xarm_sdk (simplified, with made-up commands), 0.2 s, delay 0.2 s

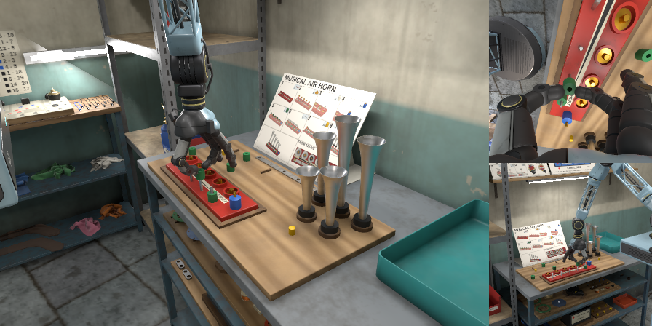R 571 220 102, 0 0 -100, 97 24 0, 16, tips 0 -22 158, 30 97 176, 0 17 161, -30 95 177. Base. Camera 211 -593 523, 48 77 -42, 84 -54 -4
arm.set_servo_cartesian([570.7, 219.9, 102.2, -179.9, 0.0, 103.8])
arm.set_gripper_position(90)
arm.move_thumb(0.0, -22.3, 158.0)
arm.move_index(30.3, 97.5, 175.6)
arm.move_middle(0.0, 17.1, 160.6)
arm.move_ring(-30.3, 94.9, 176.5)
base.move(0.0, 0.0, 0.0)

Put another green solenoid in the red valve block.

arm.set_servo_cartesian([571.0, 220.9, 100.0, -180.9, -0.2, 103.9])
arm.set_gripper_position(8)
arm.move_thumb(0.0, -16.6, 155.0)
arm.move_index(30.3, 97.1, 175.8)
arm.move_middle(0.0, 9.1, 156.7)
arm.move_ring(-30.3, 94.5, 176.7)
